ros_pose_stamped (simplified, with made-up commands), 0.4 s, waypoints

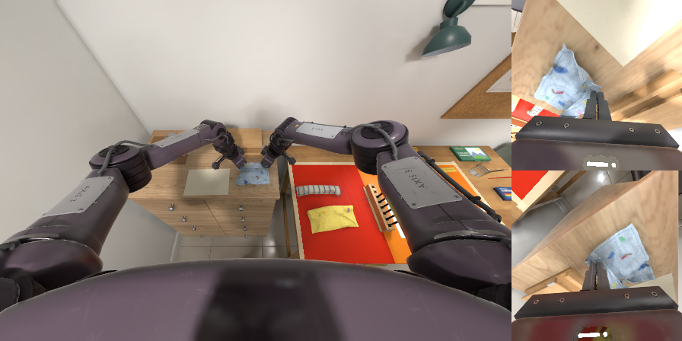R 623 -44 948, 14 28 -95, -89 45 0, 2. L 621 71 947, 20 -25 -95, 78 63 0, 2. Base. Head 0 56. Camera 130 0 1629, 55 0 -83, 0 -100 0
right_pose: {position: {x: 0.6225, y: -0.0435, z: 0.9479}, orientation: {x: -0.517, y: 0.841, z: 0.082, w: 0.136}}
right_gripper: {position: 0.0021}
left_pose: {position: {x: 0.6207, y: 0.0707, z: 0.9474}, orientation: {x: 0.426, y: 0.890, z: -0.069, w: 0.145}}
left_gripper: {position: 0.0020}
base: {forward: 0.0000, left: 0.0000, turn_left: 0.000}
head: {pan: 0.000, tilt: 0.977}

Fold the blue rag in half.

right_pose: {position: {x: 0.6136, y: -0.0376, z: 0.9648}, orientation: {x: -0.530, y: 0.831, z: 0.090, w: 0.141}}
right_gripper: {position: 0.0000}
left_pose: {position: {x: 0.6120, y: 0.0764, z: 0.9631}, orientation: {x: 0.380, y: 0.910, z: -0.065, w: 0.153}}
left_gripper: {position: 0.0000}
base: {forward: -0.0001, left: -0.0001, turn_left: 0.000}
head: {pan: -0.003, tilt: 0.977}
